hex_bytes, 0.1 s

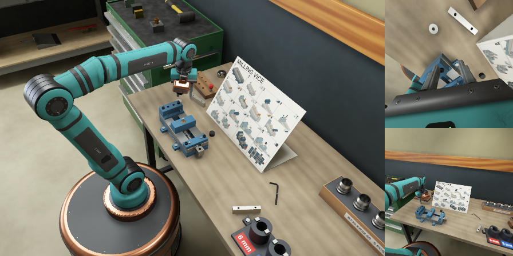R -27 901 1145, 0 100 -1, 100 0 1, 46. Camera 1842, 1 70 72, 100 -1 0

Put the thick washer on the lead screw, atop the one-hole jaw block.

8F480B8A38097FF600956
